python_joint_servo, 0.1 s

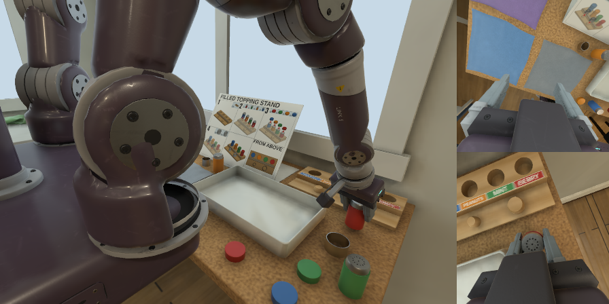R joints 16 14 74 60 52 4 -57, 530 -311 60, 49 -9 -87, -18 -98 0, 41. L joints 40 14 12 104 3 45 -32, 362 432 245, 8 2 -100, 18 -98 0, 94. Torso joints 715. Base. Camera -31 -401 393, 67 65 -37, 70 -71 2
right.servo_j([0.277, 0.246, 1.283, 1.050, 0.901, 0.061, -0.988])
right.gripper.move(0.041)
left.servo_j([0.705, 0.248, 0.218, 1.814, 0.059, 0.786, -0.567])
left.gripper.move(0.094)
torso.move(0.715)
base.move(0.000, 0.000, 0.000)

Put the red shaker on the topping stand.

right.servo_j([0.278, 0.255, 1.084, 1.233, 0.854, 0.070, -0.939])
right.gripper.move(0.035)
base.move(0.000, 0.000, -0.001)
